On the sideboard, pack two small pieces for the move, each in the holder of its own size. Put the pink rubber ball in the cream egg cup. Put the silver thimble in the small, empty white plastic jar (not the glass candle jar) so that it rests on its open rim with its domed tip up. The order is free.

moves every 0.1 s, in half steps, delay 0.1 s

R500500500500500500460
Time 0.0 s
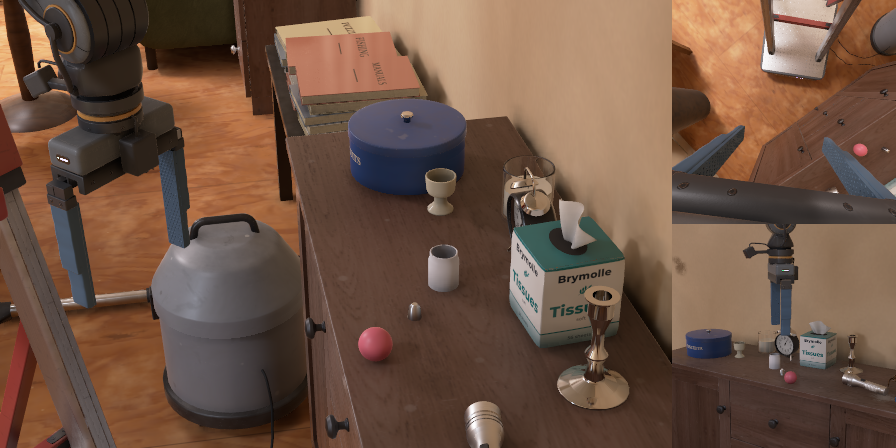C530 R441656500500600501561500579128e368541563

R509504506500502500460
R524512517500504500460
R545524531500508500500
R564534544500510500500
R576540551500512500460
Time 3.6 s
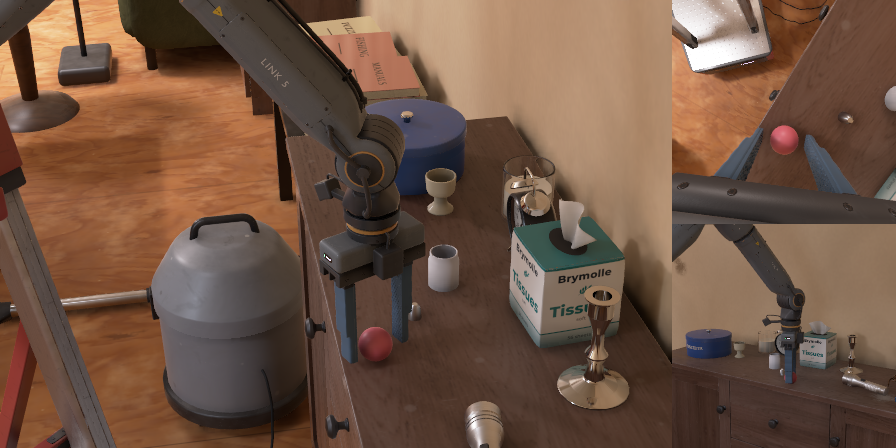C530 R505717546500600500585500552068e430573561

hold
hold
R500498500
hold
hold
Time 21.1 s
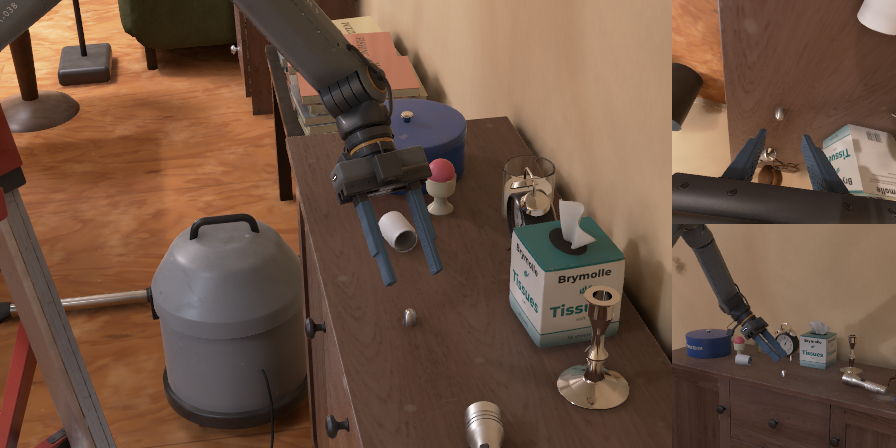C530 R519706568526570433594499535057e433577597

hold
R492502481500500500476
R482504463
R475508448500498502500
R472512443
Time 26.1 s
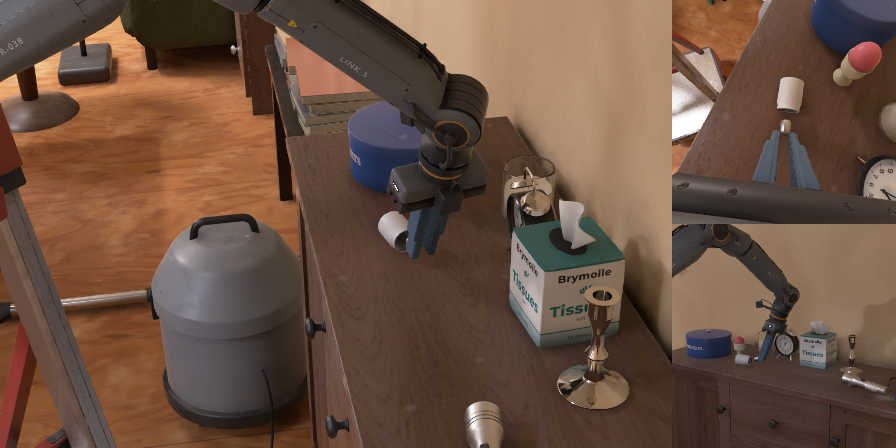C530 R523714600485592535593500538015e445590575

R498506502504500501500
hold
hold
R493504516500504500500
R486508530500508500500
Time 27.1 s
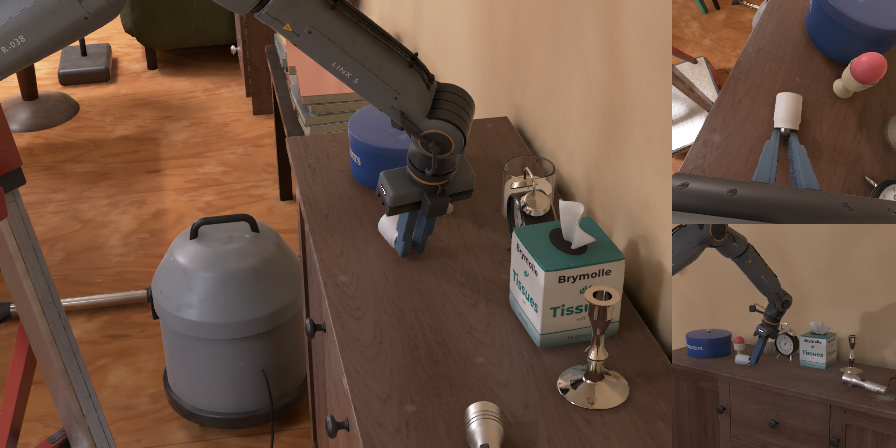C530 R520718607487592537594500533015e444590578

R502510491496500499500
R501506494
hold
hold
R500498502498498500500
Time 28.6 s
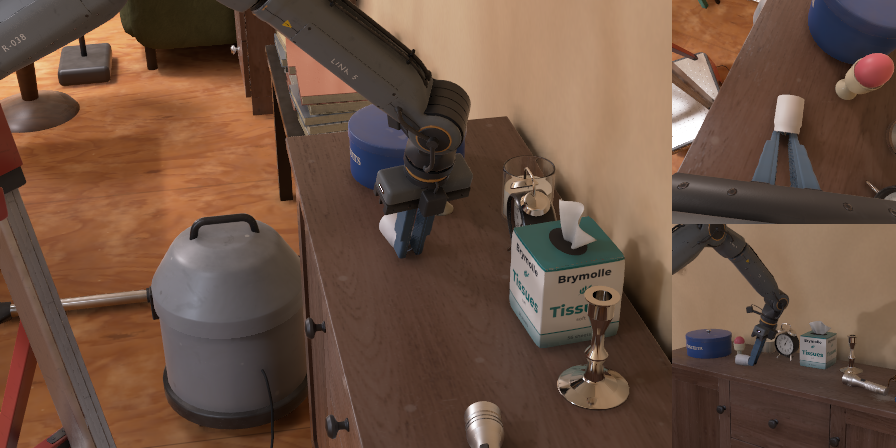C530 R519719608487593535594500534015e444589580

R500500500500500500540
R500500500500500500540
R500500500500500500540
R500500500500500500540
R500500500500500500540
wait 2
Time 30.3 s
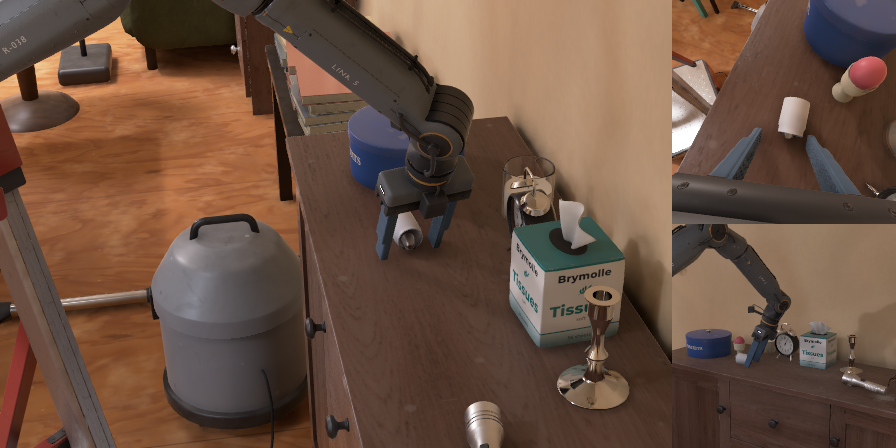C530 R519719610485590541594500533073e445591579

R500494520535510511500
R499496523535510511500
R499496523532508508500
R496498527526506505500
R496500529515504503500
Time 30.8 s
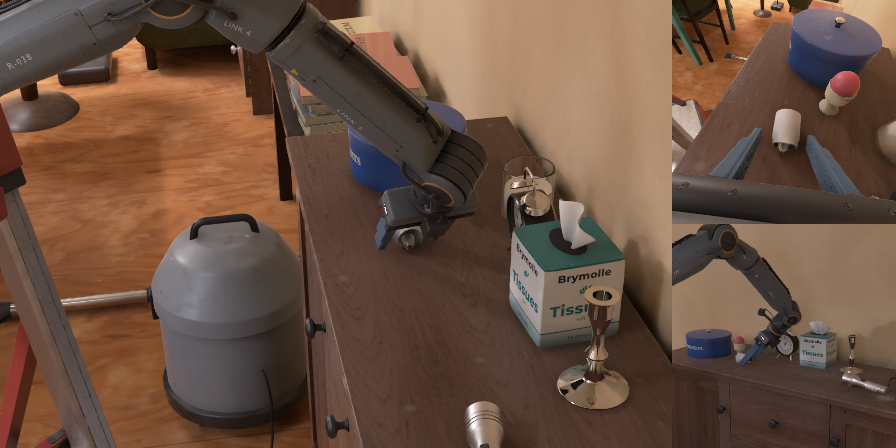C530 R519717616483573566597499525073e449598572

R494502528
R495500517
hold
R500500500
hold
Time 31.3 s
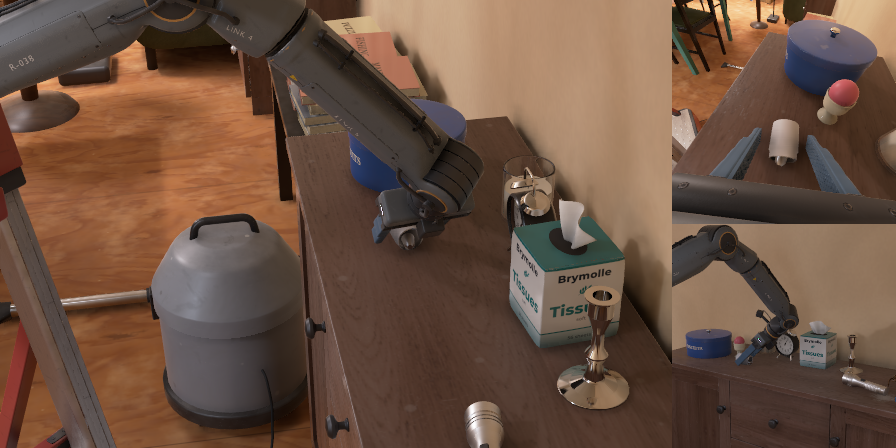C530 R518718621483570570597499524073e450600573

R500500500500500500464
R500500500
hold
hold
hold
hold
hold
R500500500500500500494
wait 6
R501492496494498499500
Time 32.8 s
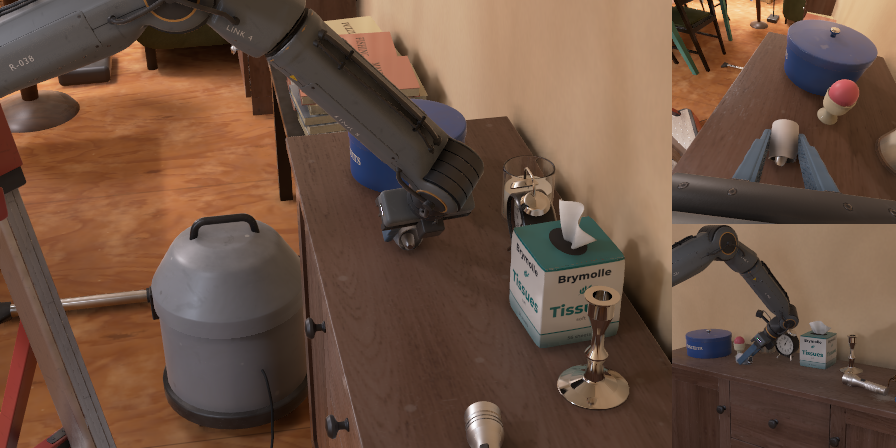C530 R518718621483570570597499524042e450600573

R503484493487494499500
R504480489478490494500
R505484483470486492500
R508484478465486489500
R509486476465486487500
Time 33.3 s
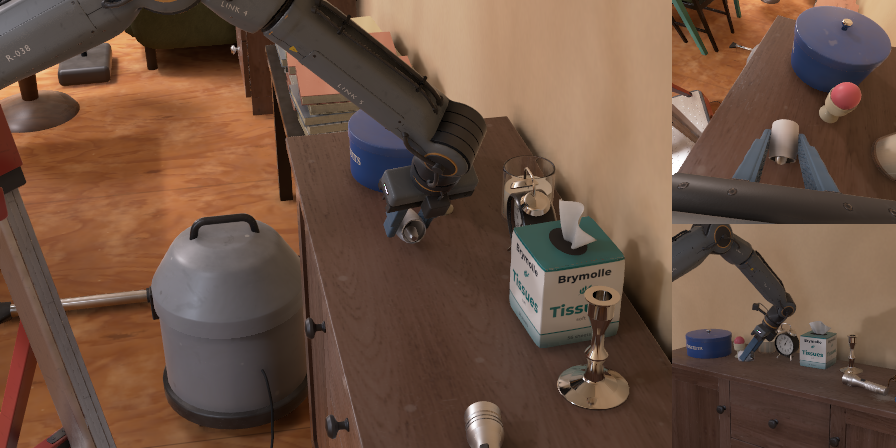C530 R519714617481581555595500532042e447595576

R509486476467486487500
R511488473467484487500
R511490473466484485500
R511490473466486483500
R509492476466486483500
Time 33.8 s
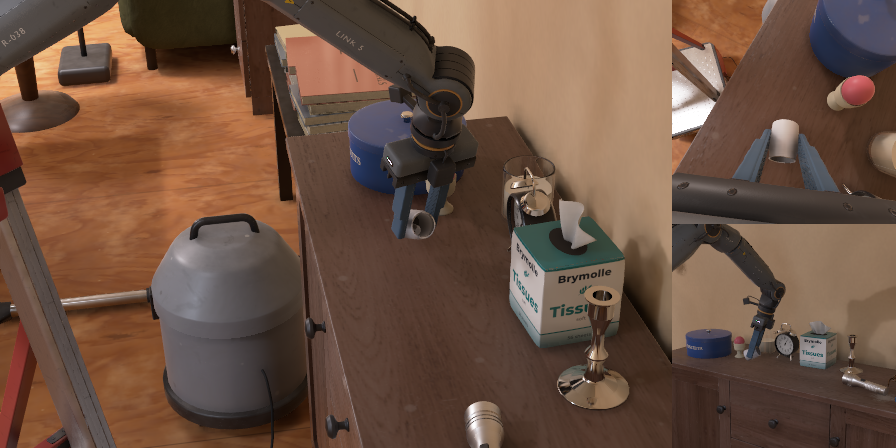C530 R522711611488596526590500544042e443587583

R511494473466484483500
R511494473468484482500
R511492473469486480500
R511494473469486480500
R511496473469486478500
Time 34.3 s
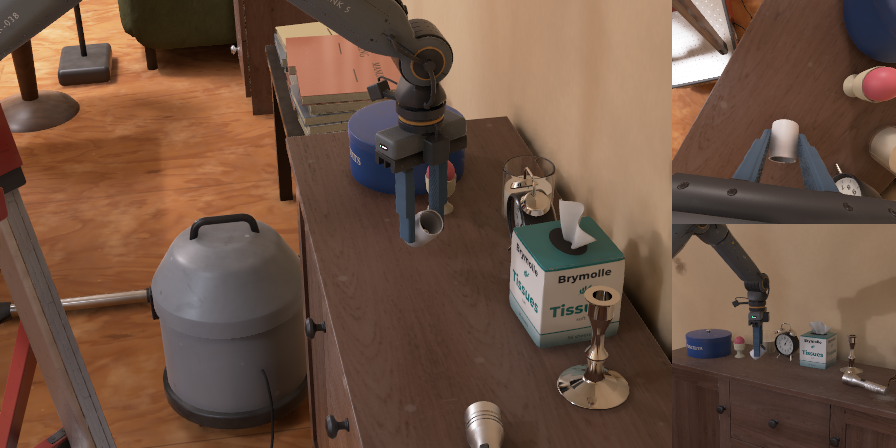C530 R525710604502600497583500556042e437581590

R513498473469486478500
R511498473471484478500
R513498473473484477500
R511500473472486475500
R511502473472486475500
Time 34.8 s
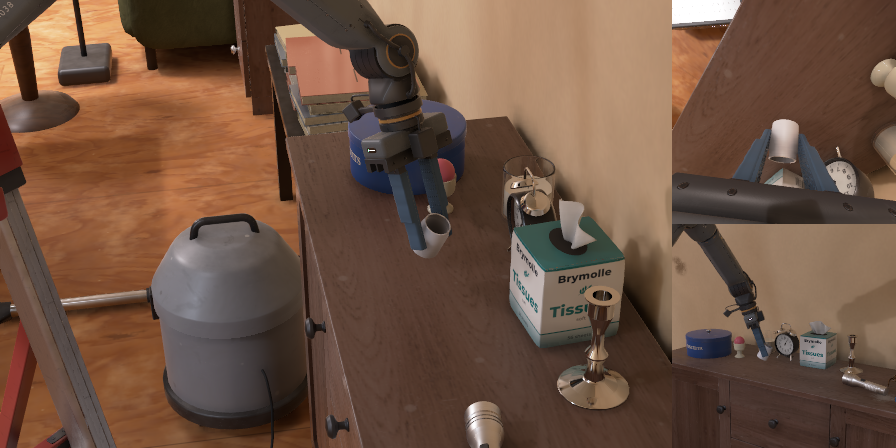C530 R528709597524593474574500567042e432576595

R511504473474486475500
R512506477477486476500
R510508480479488476500
R508510480481488477500
R508514482483490479500
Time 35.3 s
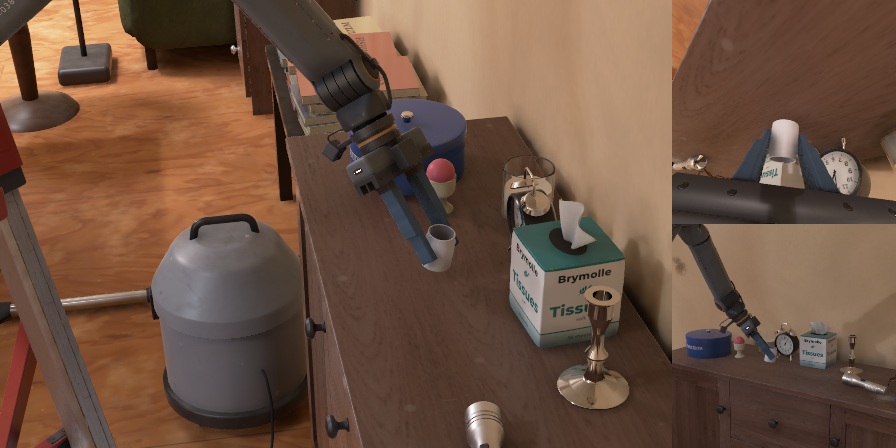C530 R531711590547578459566500575042e430575598

R507520484487492484500
R506524489492494489500
R504522491
R501516496
R500510498
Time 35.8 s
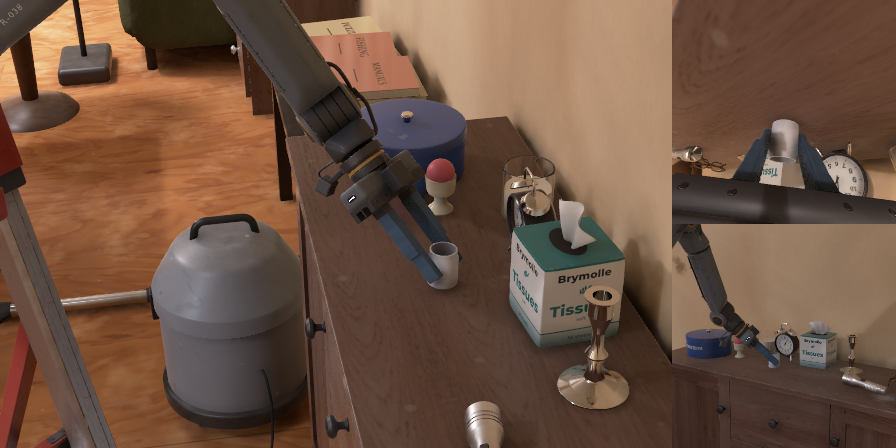C530 R532716587557570456561500579042e434580600

hold
hold
R500502500500500500519
hold
hold
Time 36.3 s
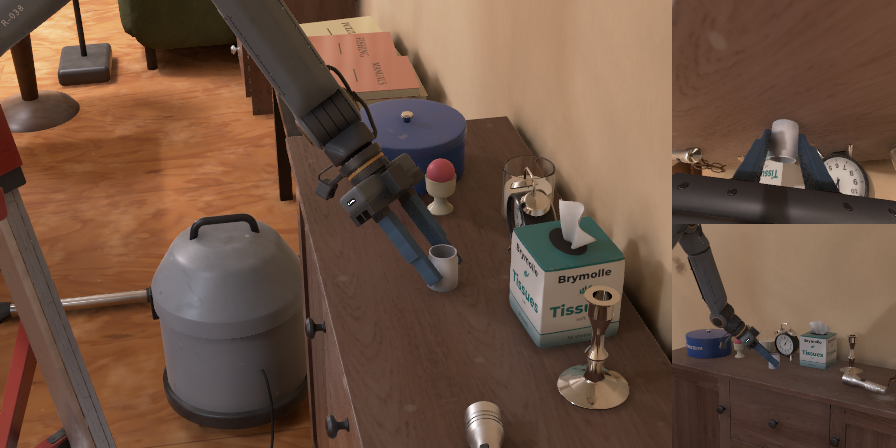C530 R532717587557569456562499579042e434580600

hold
hold
hold
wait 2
R502482500501500504500
R504466497504500507500
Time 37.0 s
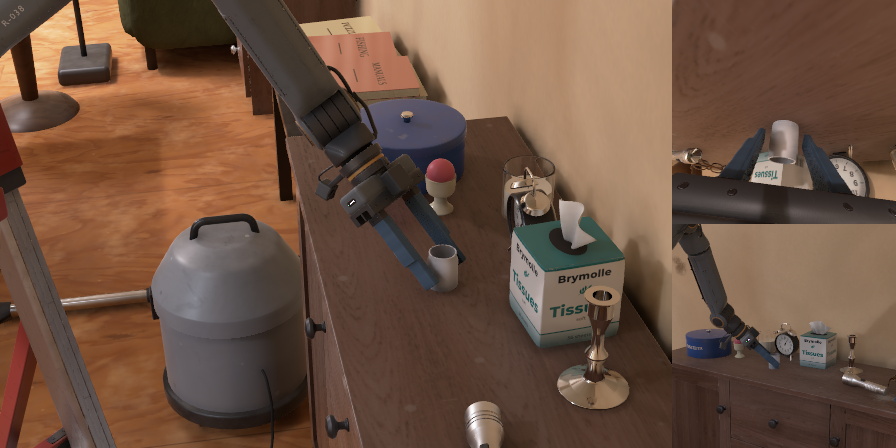C530 R532717587557570456562499579061e434580600

R509454492506500511500
R514454487509500514500
R519450484512500516500
R521452483513500516500
R521454483511500514500
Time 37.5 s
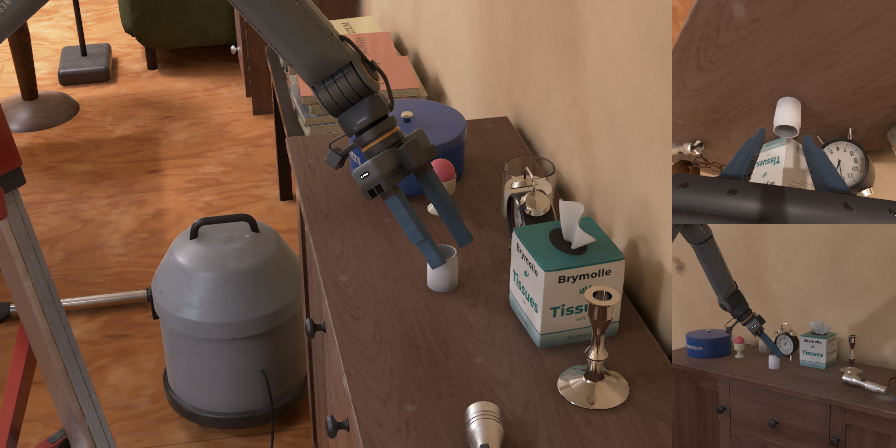C530 R535706585549578461561501579061e430574595

R521452483511500514500
R521448483512500516500
R523442481512500516500
R519438486511500514500
R514438489511500512500
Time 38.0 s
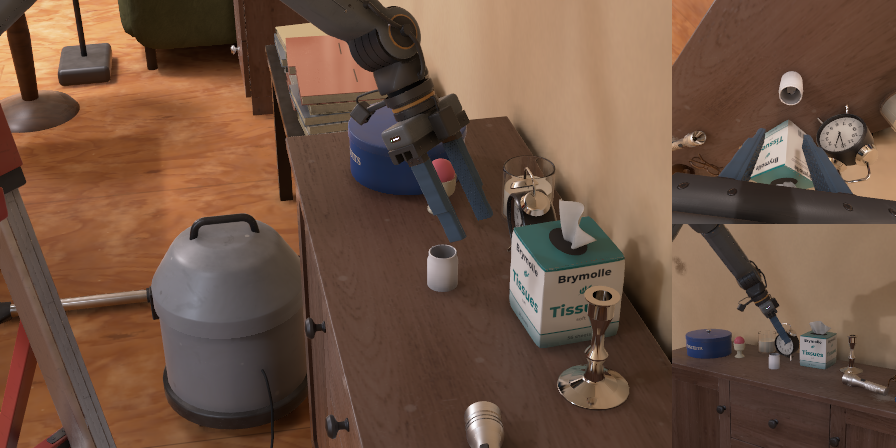C530 R541693580538587469562501579061e428570588

R507448494506500509500
R504464497504500507500
R502482500
hold
hold
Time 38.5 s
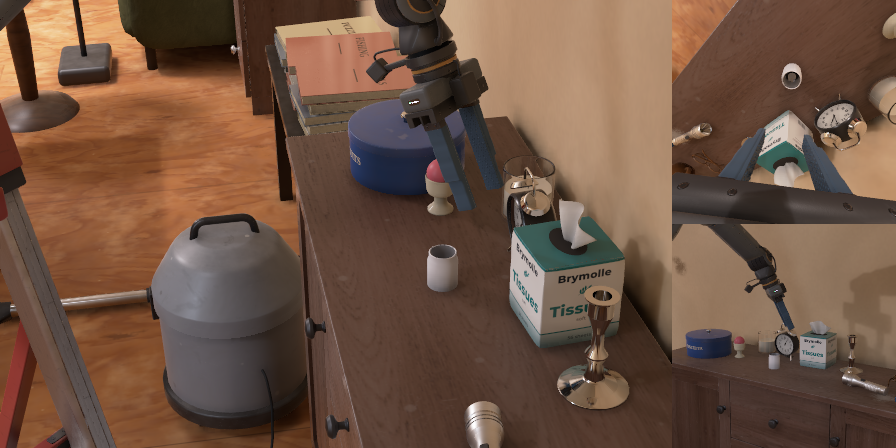C530 R543682579531591475561501579061e427569585

hold
hold
hold
hold
hold
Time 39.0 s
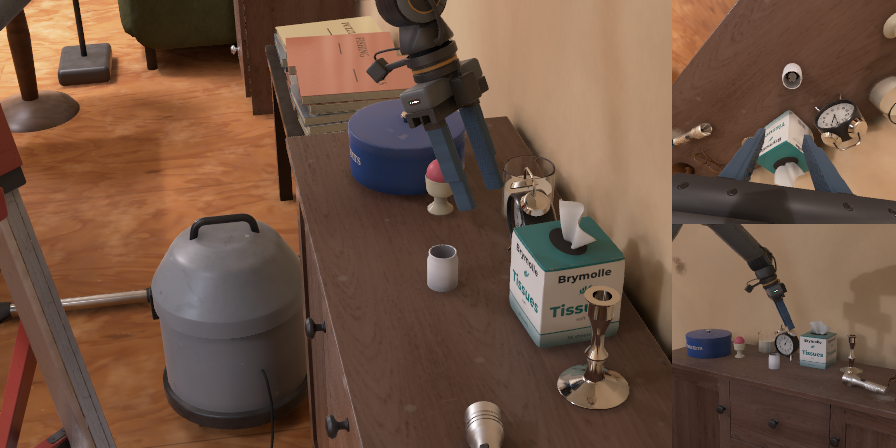C530 R543682579531591475561501579061e427569585

hold
hold
hold
hold
hold
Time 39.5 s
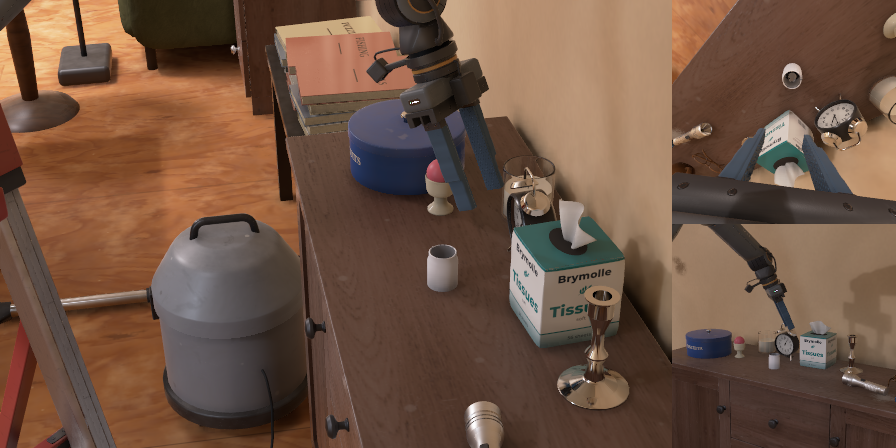C530 R543682579531591475561501579061e427569585

done
